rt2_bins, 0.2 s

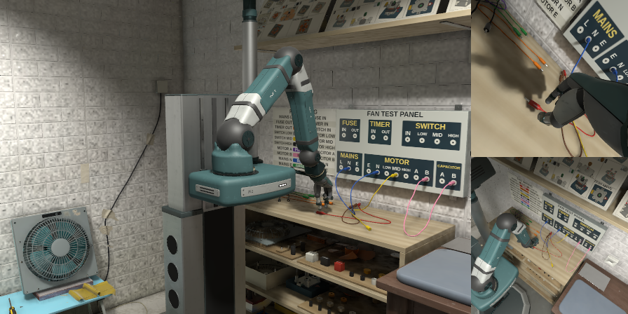R 18 487 40, 1 0 -100, -6 100 0, 13, tips 15 27 124, 15 66 126, 7 44 74. Base. Camera 1015 -828 457, -75 65 -14, 66 75 -1

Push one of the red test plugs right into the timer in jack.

0 122 130 123 128 128 132 220 128 128 128 128 128 128 128 128 128 128 128 128
